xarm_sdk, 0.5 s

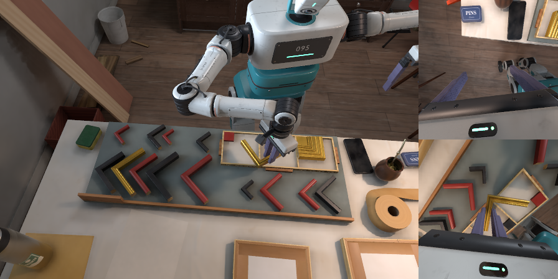R 444 -167 104, 1 -1 -100, -94 -34 0, 17. L 291 365 212, 0 0 -100, 0 -100 0, 128. Base. Camera 871 -448 975, -52 8 -85, 16 99 -1
right.set_servo_cartesian([444.4, -166.9, 104.1, -179.8, -0.4, -70.0])
right.set_gripper_position(114)
left.set_servo_cartesian([291.3, 364.5, 211.8, -179.9, 0.0, 0.0])
left.set_gripper_position(850)
base.move(0.0, 0.0, 0.0)

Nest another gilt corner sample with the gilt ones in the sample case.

right.set_servo_cartesian([439.2, -14.0, 104.2, -180.0, -0.1, -34.8])
right.set_gripper_position(82)
left.set_servo_cartesian([291.3, 364.6, 211.8, -180.0, 0.0, 0.0])
